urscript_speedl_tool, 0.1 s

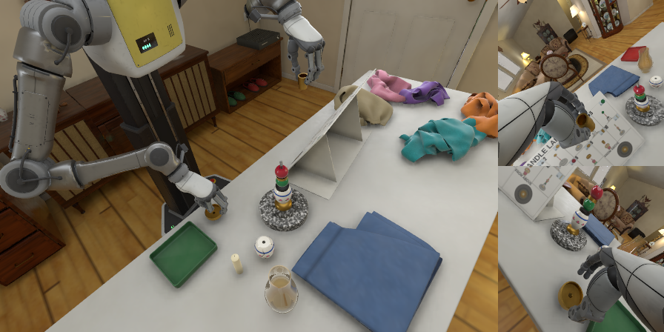R -204 654 495, 0 100 0, 90 0 -43, 65, tips 12 11 134, 26 92 135, 7 92 135, -11 44 71. L 112 348 689, 0 100 0, -66 0 75, 20, tips 16 -32 134, 25 -71 135, 7 -68 135, -11 -47 60. Camera 1492, -9 70 71, 99 12 0

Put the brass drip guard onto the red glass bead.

speedl(in_tool([0.000, -0.003, 0.035, 0.00, 0.00, 0.00]), a=5) # right
rq_move(95) # right
set_thumb([0.000, 0.000, 0.000]) # right
set_index([0.000, 0.000, 0.000]) # right
set_middle([0.000, 0.000, 0.000]) # right
set_ring([0.000, 0.000, 0.000]) # right
speedl(in_tool([-0.001, 0.000, 0.000, 0.00, 0.00, 0.00]), a=5) # left
rq_move(241) # left
set_thumb([0.000, 0.000, 0.000]) # left
set_index([0.000, 0.000, 0.000]) # left
set_middle([0.000, 0.000, 0.000]) # left
set_ring([0.000, 0.000, 0.000]) # left
